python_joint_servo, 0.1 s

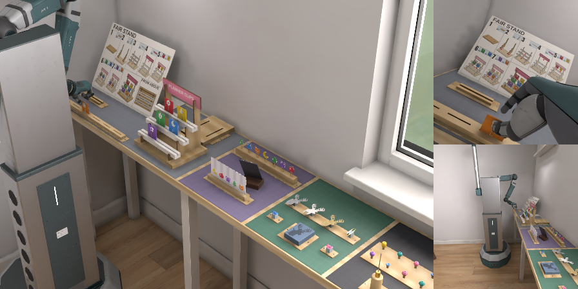R joints 75 74 134 -82 23, 180 -355 898, 31 -24 -92, -7 -97 23, 10, tips 15 29 125, 15 64 125, 7 44 74. Torso joints 850. Base. Camera -2013 881 2245, 63 -56 -54, -67 -74 -1
arm.servo_j([1.317, 1.296, 2.339, -1.423, 0.402])
arm.gripper.move(0.010)
arm.move_thumb(0.015, 0.029, 0.125)
arm.move_index(0.015, 0.064, 0.125)
arm.move_middle(0.007, 0.044, 0.074)
torso.move(0.850)
base.move(0.000, 0.000, 0.000)

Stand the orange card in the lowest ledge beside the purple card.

arm.servo_j([1.319, 1.327, 2.314, -1.426, 0.401])
arm.move_thumb(0.014, 0.029, 0.125)
arm.move_index(0.016, 0.064, 0.125)
arm.move_middle(0.006, 0.044, 0.074)
